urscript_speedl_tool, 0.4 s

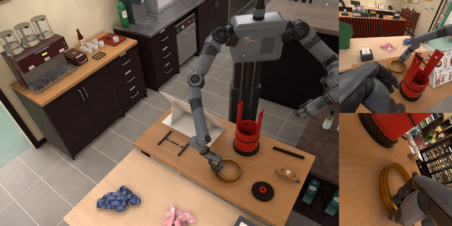R 117 1341 911, -4 94 -34, 99 0 -13, 4, tips 17 35 124, 24 54 125, 6 56 125, -13 41 66. L 579 1019 1030, -35 74 58, 71 -20 68, 32, tips 17 -22 124, 26 -71 124, 6 -71 125, -13 -40 66. Base. Camera 1361, -8 68 73, 99 12 0

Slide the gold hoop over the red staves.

speedl(in_tool([0.000, 0.000, 0.000, 0.00, 0.00, 0.00]), a=5) # right
rq_move(255) # right
set_thumb([0.009, 0.063, -0.033]) # right
set_index([-0.003, -0.036, -0.016]) # right
set_middle([0.000, -0.030, -0.019]) # right
set_ring([0.001, -0.001, -0.010]) # right
speedl(in_tool([0.000, 0.000, 0.000, 0.00, 0.00, 0.00]), a=5) # left
rq_move(169) # left
set_thumb([0.000, 0.000, 0.000]) # left
set_index([0.000, 0.000, 0.000]) # left
set_middle([0.000, 0.000, 0.000]) # left
set_ring([0.000, 0.000, 0.000]) # left
set_base([0.000, 0.000, 0.000])
